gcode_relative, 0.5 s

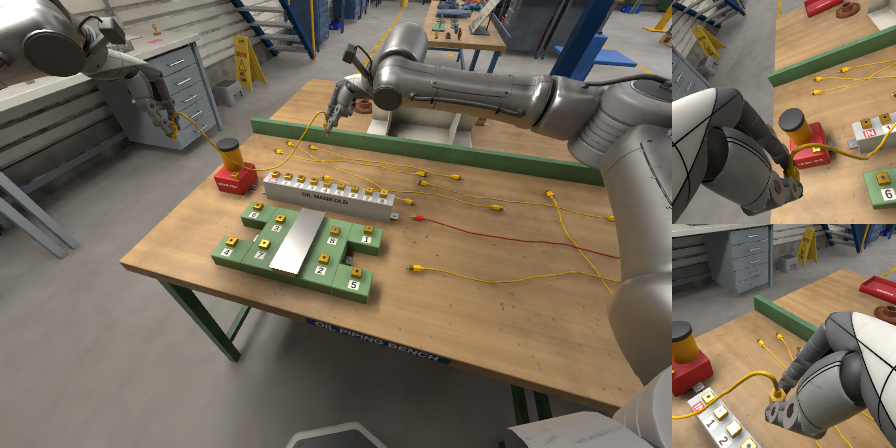R 757 -89 241, -1 51 -86, 100 3 0, 2, tips 16 38 135, 17 63 136, 7 49 67, -11 47 60. L 687 239 295, -4 -14 -99, -99 13 2, 2, tips 16 -37 135, 20 -62 137, 7 -49 68, -11 -47 60. Base. Head -9 46. Camera 136 -12 539, 68 -11 -72, -15 -99 0

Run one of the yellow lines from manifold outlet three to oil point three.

T1 G91 G1 X0.2 Y0.4 Z-7.0 A0.0 B0.0 C0.5 S0.0
T2 G91 G1 X-0.7 Y1.2 Z0.0 A-1.5 B0.3 C0.0 S0.0
